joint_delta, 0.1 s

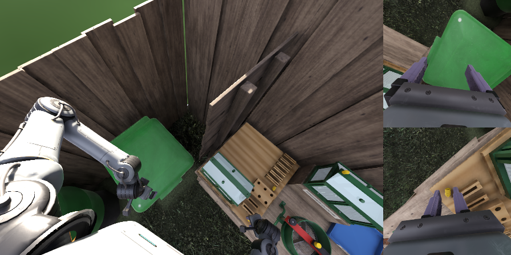R joints -25 -5 20 93 -12 -68 37, 229 -336 61, 0 1 -100, 72 69 0, 31. L joints 51 57 -120 136 -49 -58 152, 110 230 235, 0 0 -100, 0 100 0, 94. Torso joints 760. Base. Camera 212 28 1020, 35 19 -92, 48 -88 0

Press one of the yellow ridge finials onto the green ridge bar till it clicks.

R499502499500501501500500 B500500500
